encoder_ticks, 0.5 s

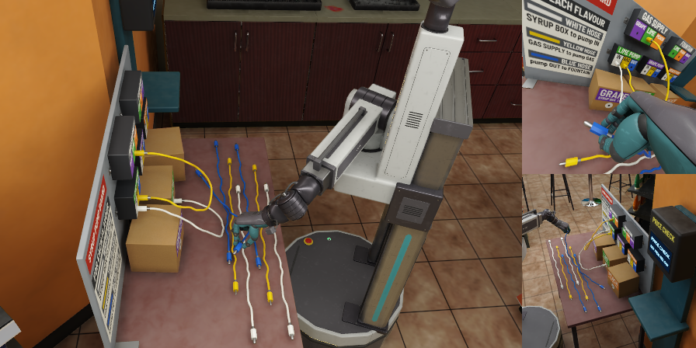R joints -71 81 27 -44 -67 101, 350 514 948, 14 24 -96, 97 -21 9, 10, tips 15 35 122, 23 61 123, 6 59 123, -8 29 65, -17 31 57. Torso joints 707. Base. Camera 82 1433 2095, 17 -73 -66, -96 -29 6
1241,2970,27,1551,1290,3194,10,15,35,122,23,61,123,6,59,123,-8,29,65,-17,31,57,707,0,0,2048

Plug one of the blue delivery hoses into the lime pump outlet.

1239,3103,65,1526,1040,3294,0,17,53,114,22,53,121,6,48,118,-9,29,63,-16,31,57,707,0,0,2048
